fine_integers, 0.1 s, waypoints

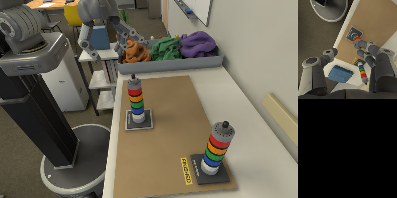R 424 -225 371, 1 -1 -100, 92 39 0, 60, tips 0 -42 176, 30 41 178, 0 41 178, -30 125 157. Base. Camera 520 -766 626, 4 75 -67, 99 -10 -5
42447,-22504,37111,17235,26131,-30,5986,0,-4248,17580,3034,4056,17812,0,4069,17825,-3034,12476,15685,0,0,0

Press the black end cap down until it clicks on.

40779,-22583,37679,17386,26113,26,5985,0,-4240,17572,3034,4078,17809,0,4082,17818,-3034,12400,15753,-109,0,0
